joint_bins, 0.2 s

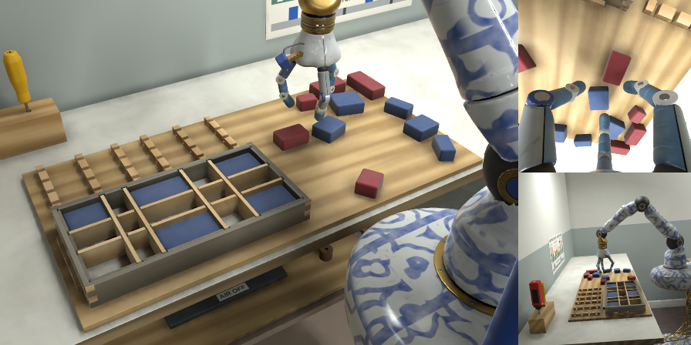R joints -19 35 -32 99 24 53 -9, 535 -33 902, 0 2 -100, 97 -23 -1, 64, tips 0 -40 147, 34 20 147, -35 20 146. Torso joints 506. Base. Camera -208 515 1427, 69 -40 -60, -50 -87 0

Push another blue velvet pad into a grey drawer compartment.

145 135 131 124 130 124 111 115 128 128 128 128 128 128 128 128 128 128 128 128 128
